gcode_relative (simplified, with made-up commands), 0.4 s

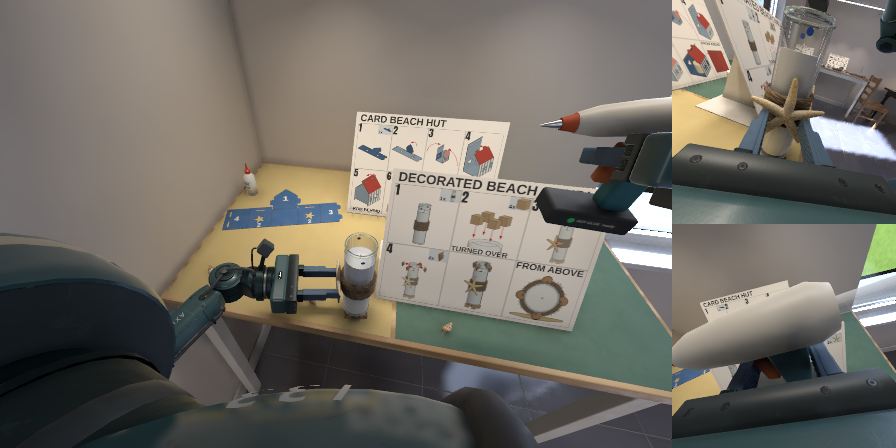R 538 -154 393, 87 24 -44, 26 -96 0, 55. L 387 178 104, 49 -87 -8, -87 -49 1, 40. Base. Camera 104 36 566, 65 32 -69, 44 -90 0

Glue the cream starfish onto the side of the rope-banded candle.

T1 G91 G1 X0.0 Y0.0 Z0.0 A0.0 B0.0 C0.0 S52.8
T2 G91 G1 X0.0 Y0.0 Z0.0 A0.2 B0.1 C0.0 S34.1
